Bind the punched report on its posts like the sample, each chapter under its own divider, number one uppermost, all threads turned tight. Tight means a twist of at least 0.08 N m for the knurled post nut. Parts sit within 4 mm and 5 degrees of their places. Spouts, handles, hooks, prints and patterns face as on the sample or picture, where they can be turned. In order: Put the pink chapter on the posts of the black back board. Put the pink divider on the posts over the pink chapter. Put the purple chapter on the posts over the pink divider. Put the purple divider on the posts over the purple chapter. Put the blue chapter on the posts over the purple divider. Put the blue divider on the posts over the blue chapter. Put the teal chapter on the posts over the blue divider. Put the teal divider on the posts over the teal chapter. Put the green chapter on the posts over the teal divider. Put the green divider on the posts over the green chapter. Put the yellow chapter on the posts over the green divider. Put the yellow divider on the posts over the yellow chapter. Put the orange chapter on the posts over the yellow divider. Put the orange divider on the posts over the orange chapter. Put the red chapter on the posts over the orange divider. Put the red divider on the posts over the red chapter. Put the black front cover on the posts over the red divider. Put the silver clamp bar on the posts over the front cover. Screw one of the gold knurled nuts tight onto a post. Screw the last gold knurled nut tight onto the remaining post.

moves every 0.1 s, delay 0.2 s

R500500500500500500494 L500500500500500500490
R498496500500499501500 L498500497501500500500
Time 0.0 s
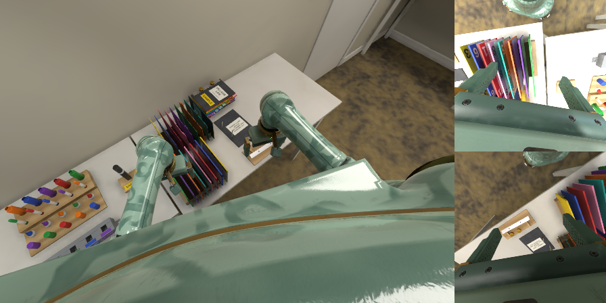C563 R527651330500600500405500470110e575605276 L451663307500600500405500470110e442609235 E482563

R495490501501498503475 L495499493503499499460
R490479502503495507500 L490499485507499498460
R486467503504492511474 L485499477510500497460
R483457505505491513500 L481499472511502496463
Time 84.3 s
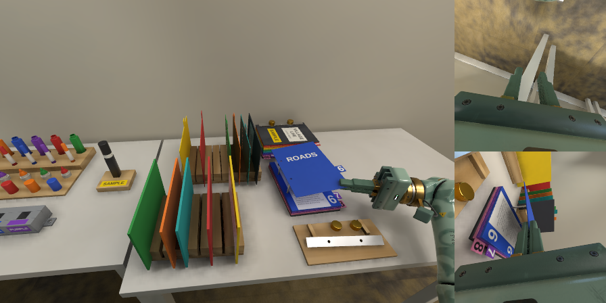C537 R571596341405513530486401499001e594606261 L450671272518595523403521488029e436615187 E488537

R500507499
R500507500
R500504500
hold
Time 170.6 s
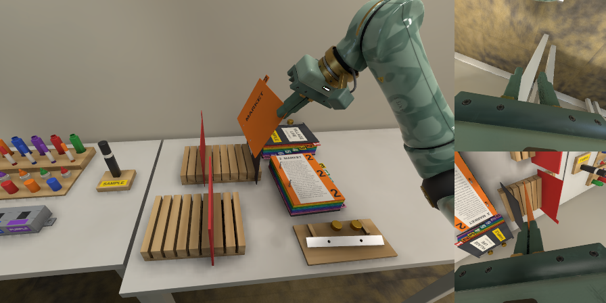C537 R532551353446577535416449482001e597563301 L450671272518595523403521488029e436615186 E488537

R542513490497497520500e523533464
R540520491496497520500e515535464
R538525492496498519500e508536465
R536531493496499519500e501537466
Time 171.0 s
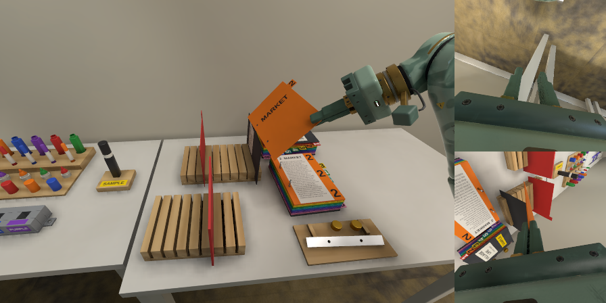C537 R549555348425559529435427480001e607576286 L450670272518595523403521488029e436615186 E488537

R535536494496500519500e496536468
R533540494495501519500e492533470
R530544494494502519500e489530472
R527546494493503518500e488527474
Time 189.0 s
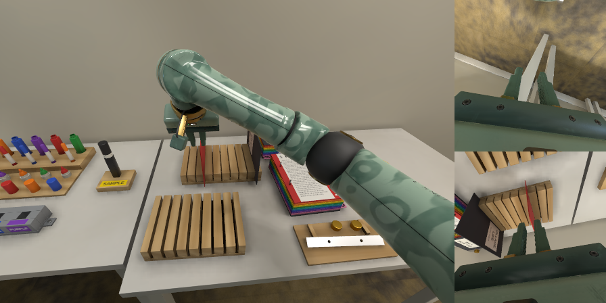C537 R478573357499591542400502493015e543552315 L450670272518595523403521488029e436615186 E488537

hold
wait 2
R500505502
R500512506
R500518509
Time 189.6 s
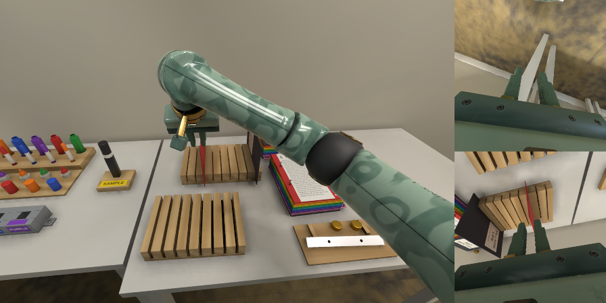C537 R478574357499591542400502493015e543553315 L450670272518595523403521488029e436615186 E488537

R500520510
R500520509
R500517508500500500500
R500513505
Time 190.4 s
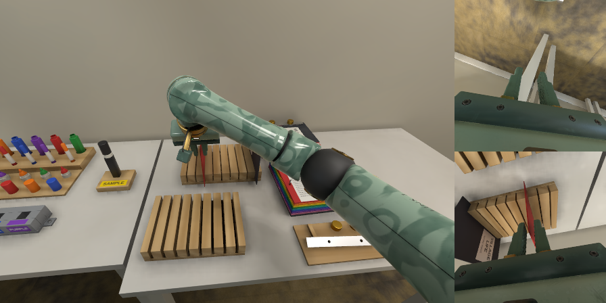C537 R478587363499591542400502493015e542560313 L450670272518595523403521488029e436615186 E488537

R500499500500500500485
R500499499
hold
hold
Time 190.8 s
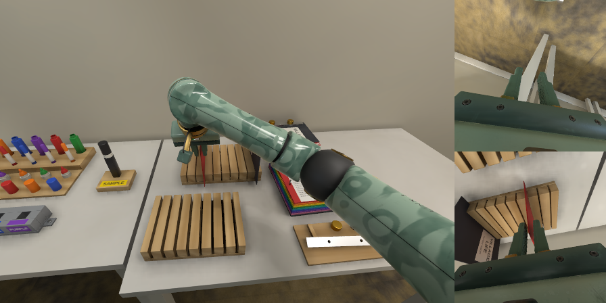C537 R478587363499591542400502493001e542560313 L450670272518595523403521488029e436615186 E488537

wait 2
R500496500
R500491500
R500481499
R502472498500500501500
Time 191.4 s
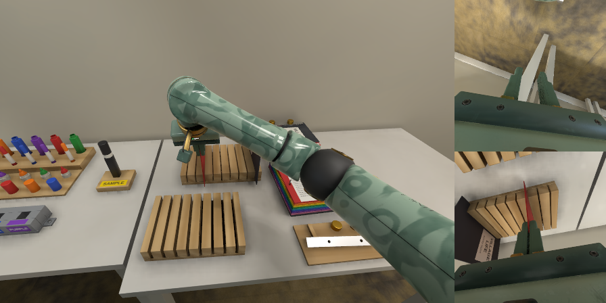C537 R478585363499591542400502493001e541559313 L450670272518595523403521488029e436615186 E488537

R507463496499501504500
R515459493498502508500
R527459488497502512500
R536463484497502516500
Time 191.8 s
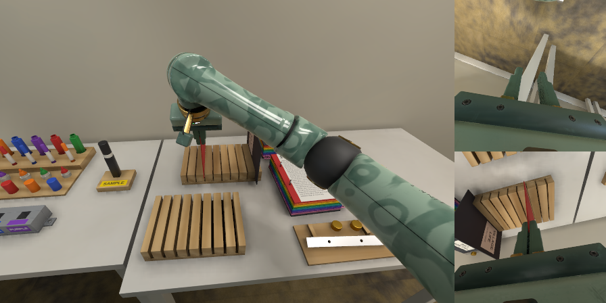C537 R481572362494591541400496495001e545552315 L450671272518595523403521488029e436615186 E488537

R543469483497501518500e556503500
R546474483497501519500e558510494
R548479484497500519500e557515489
R549483485497500520500
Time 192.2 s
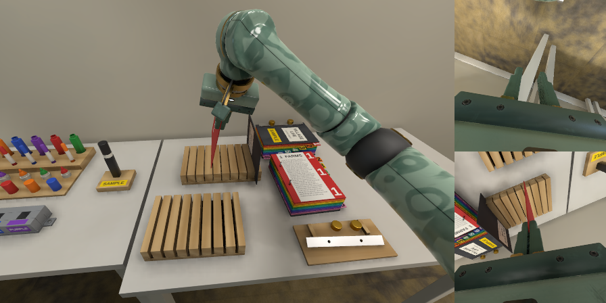C537 R497558355473589537404472497001e567553315 L450670272518595523403521488029e436615186 E488537

R550488486498499520500
R551492487499499520500e552528471
R551497489499499520500e546533465
R551502491500499520500e541535461
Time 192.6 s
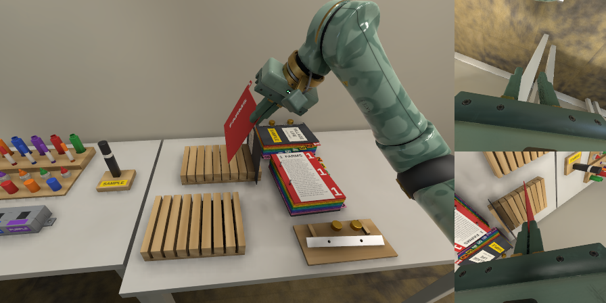C537 R517552349448578535416445497001e590562306 L450670272518595523403521488029e436615186 E488537

R551507493500499519500e534538457
R551512494500499519500e525540455
R549517496500499520500e514541456
R548523497500499519500e504541458
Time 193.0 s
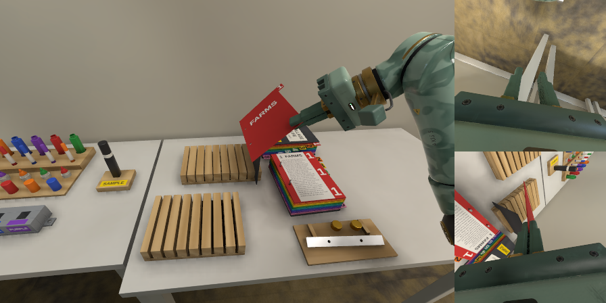C537 R538555346427560534435424495001e603578289 L450670272518595523403521488029e436615186 E488537

R546529498500499519500e496539462
R544534499500499518500e492534466
R540539499499500517500e489529471
R537541499498500516500e488523476
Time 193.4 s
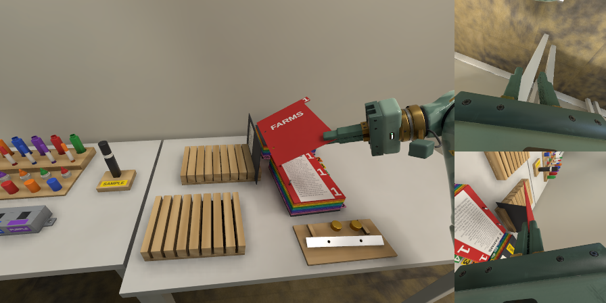C537 R557566345413537533459409494001e603593273 L450671272518595523403521488029e436615187 E488537

R533545498498499515500e489519480
R529545497498499513500e492514485
R523542496497500510500e495510488
R518535495497500508500e497506491
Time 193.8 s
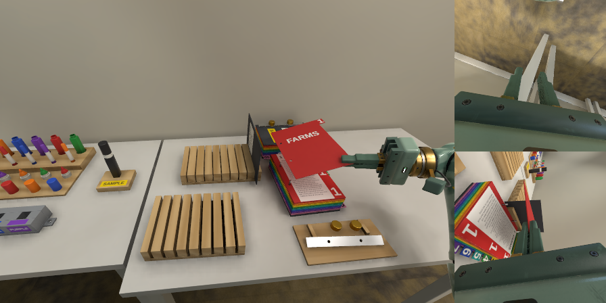C537 R571583344407518531479402496001e598601265 L450671272518595523403521488029e436615186 E488537

R511523496
R506513498
R502506499500500500500
hold
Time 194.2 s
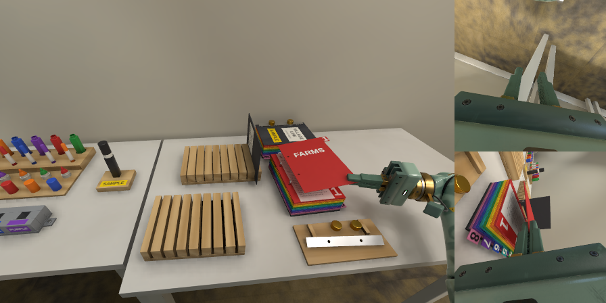C537 R576593342406512531487401498001e598603262 L450670272518595523403521488029e436615187 E488537

hold
hold
R496500499
R491500499
R488501499
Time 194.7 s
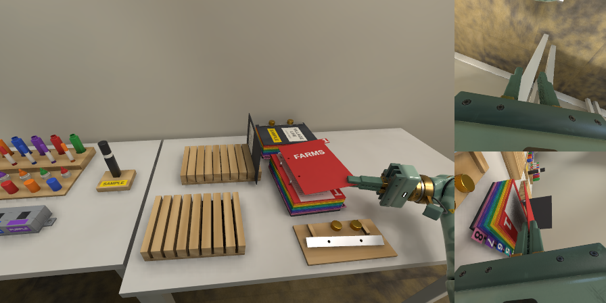C537 R576594342406512531487401498001e597603262 L450670272518595523403521488029e436615186 E488537

R489501499
R492502499
R495503499
R497503499
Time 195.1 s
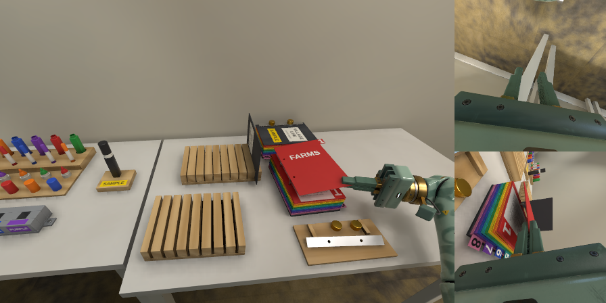C537 R572595342406512531486401498001e595605261 L450670272518595523403521488029e436615186 E488537

R499504499
R500505499
R501505500
R501506500
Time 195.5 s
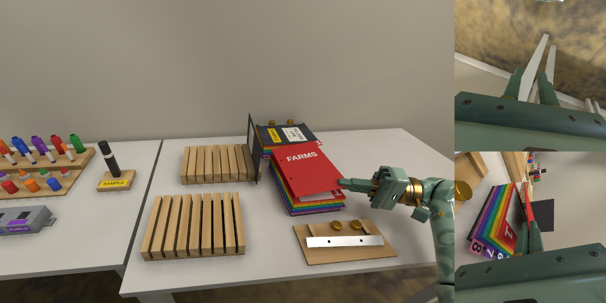C537 R571596342406512531487401498001e594606261 L450670272518595523403521488029e436615187 E488537

R500507500
hold
hold
hold
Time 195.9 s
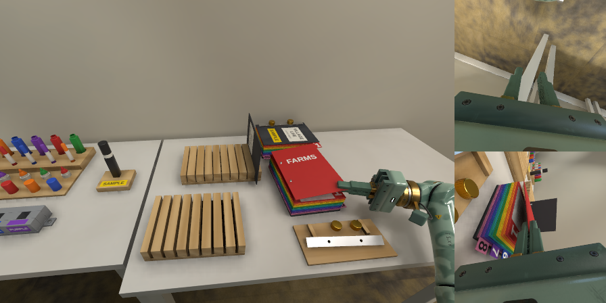C537 R571599342406512531487401498001e593606260 L450670272518595523403521488029e436615187 E488537

R500500500499500501500
R501500500497500502512
R501500500497500502500
R500499500498500502503
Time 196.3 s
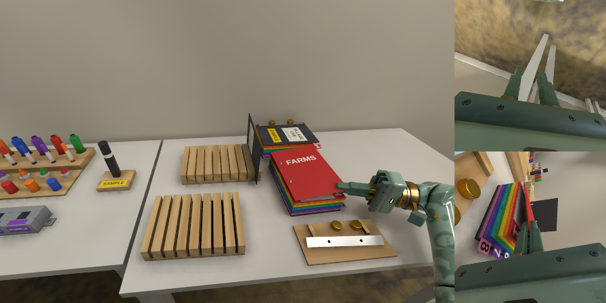C537 R571599342405512530488401500012e594606260 L450670272518595523403521488029e436615187 E488537

R500499500e497501502
R502499499
R507499497
R513499495
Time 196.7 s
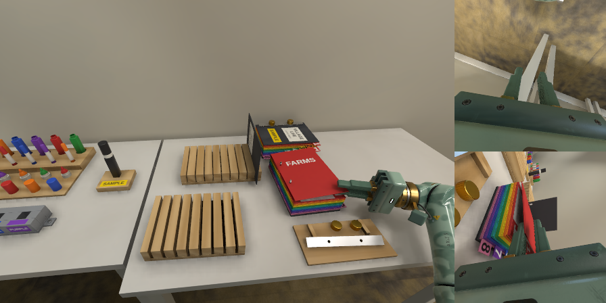C537 R572599342405510530490401502015e593606261 L450671272518595523403521488029e436615186 E488537

R520499493
R525499492
R524497492500500497500
R518494493500500493500
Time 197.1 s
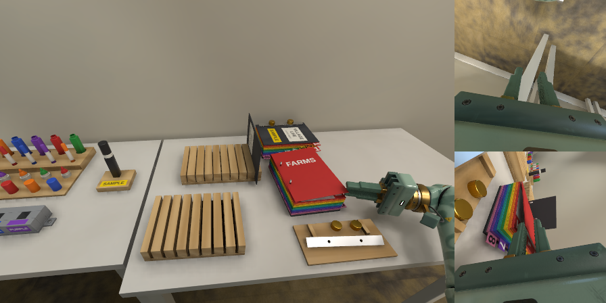C537 R579599339405510530490401502015e599604259 L450671272518595523403521488029e436615186 E488537

R507489496500500488500e511492498
R498485498500500484500e509493500
R490483501500500481500e509492502
R484483503500500481500e509491505
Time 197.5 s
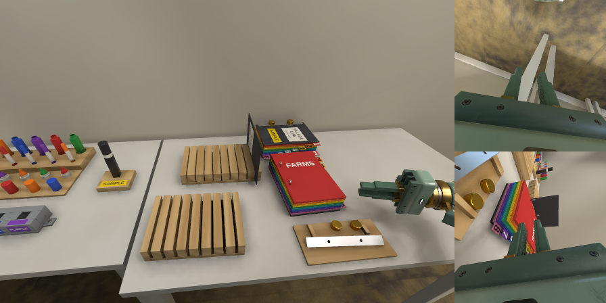C537 R583595338408525530474403502015e604600258 L450671272518595523403521488029e436615187 E488537

R480483505501499481500e507490509
R478484507501499481500e507488513
R476485509501499480500e507486517
R474487509502499480500
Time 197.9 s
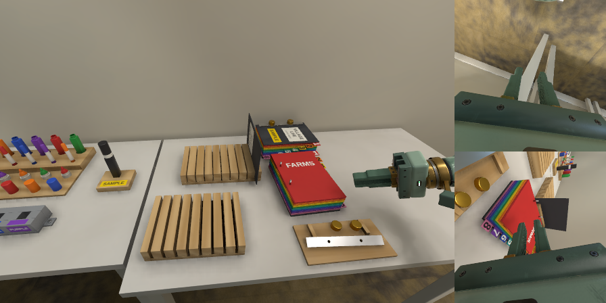C537 R574588340420552530445416501015e607596261 L450671272518595523403521488029e436615187 E488537

R473488510502499481500
R471488511502499481500
R469489512503499481500e499480530
R467490513503499481500e493480534
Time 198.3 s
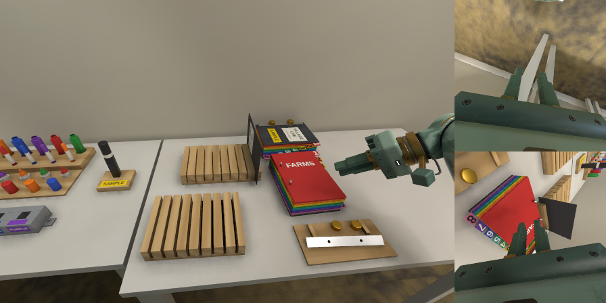C537 R564584344435570530426432499015e610588270 L450671272518596523403521488029e436615187 E488537

R466491514503499481500e488479537
R465491515504499481500e484478538
R462492515504499482500e477480539
R460493515504499482500e470480540
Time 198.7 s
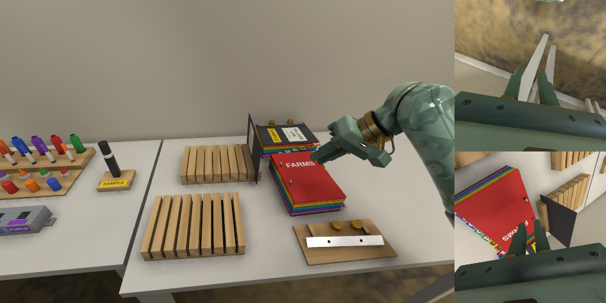C537 R550580350457584532410456495015e606579285 L450671272518596523403521488029e436615187 E488537

R458494516505500481500e463480540
R457494516505500481500e458480537
R458494515505500483500e457480532
R462495512504501485500e459482525
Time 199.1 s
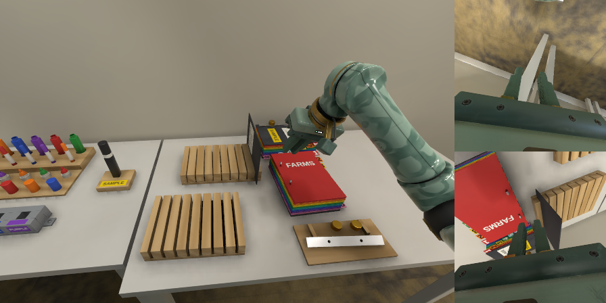C537 R534578357481591537402482493015e592570302 L450670272518596523403521488029e436615186 E488537

R472497508503501489500e470485517
R483498505502500494500e483489510
R493499502502500498500e494494504
Re498498501
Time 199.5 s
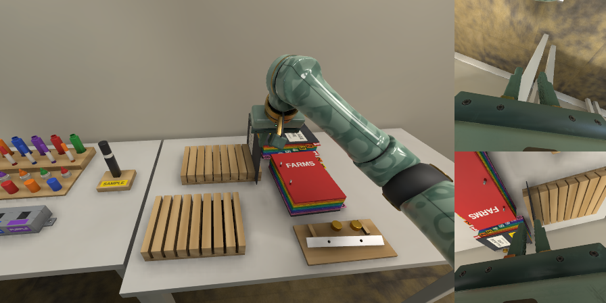C537 R522576361497591541400499494015e579564310 L450671272518595523403521488029e437615187 E488537

R499499499500500500500
hold
hold
R500505502
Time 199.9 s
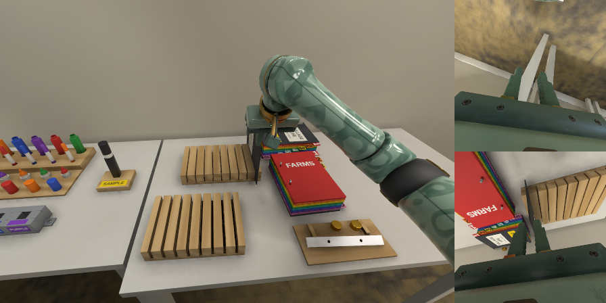C537 R521576361497591542400500494015e579563310 L450671272518595523403521488029e436615187 E488537

R499510504
R499514506
R499516507
R500516507
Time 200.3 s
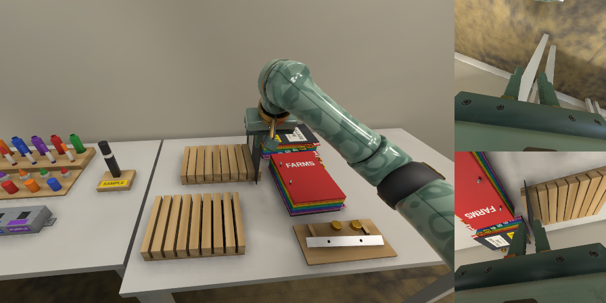C537 R521580363497591542400500494015e578566309 L450671272518595523403521488029e436615187 E488537

R499514506
R499510504
R500506503
R501503501
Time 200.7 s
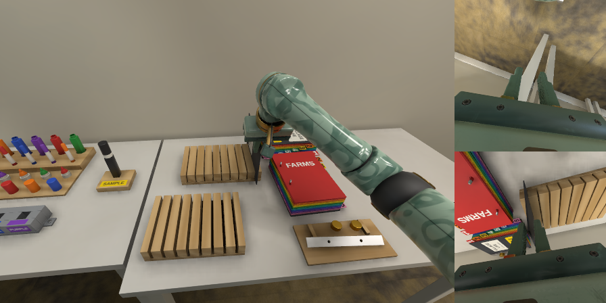C537 R520586365497591542400500494015e576570308 L450671272518595523403521488029e436615186 E488537

Re497504499
hold
R499499500500500500485
R500499500
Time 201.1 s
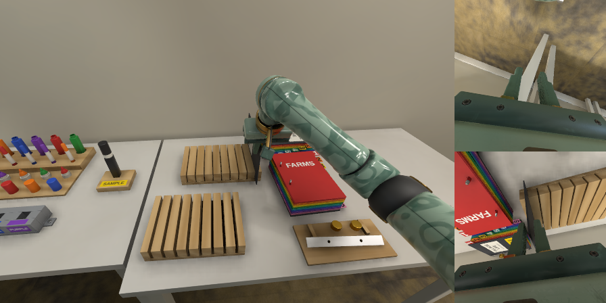C537 R520587366497591542400500494015e575572308 L450671272518595523403521488029e436615187 E488537

hold
hold
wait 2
R500496499
R500491499
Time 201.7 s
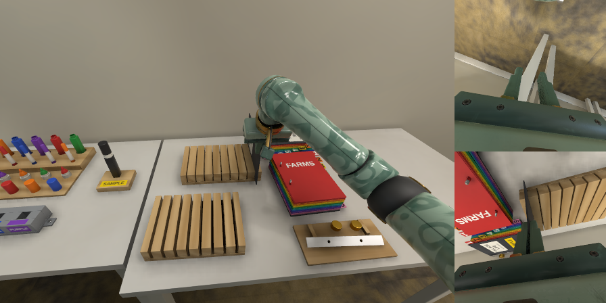C537 R520587366497591542400500494003e575572308 L450671272518595523403521488029e436615187 E488537

R500482500
R500475499500500501500
R503470498499500505500
R507470496497501509500
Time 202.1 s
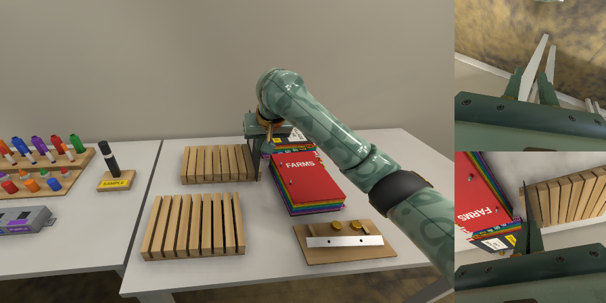C537 R520581366497591542400499494003e575567310 L450671272518595523403521488029e436615186 E488537

R513475493496501514500
R518482491496501516500e524502491
R523488490496501518500e528511486
R525493489495501518500e529514482
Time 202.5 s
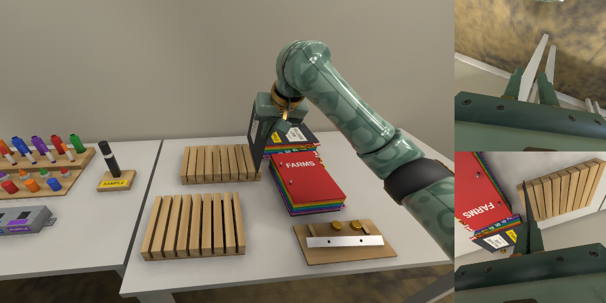C537 R525570363481591537402482495003e583563308 L450671272518595523403521488029e436615187 E488537

R526497489496500519500
R527499489497499519500
R527502489497499519500
R526504490497500518500
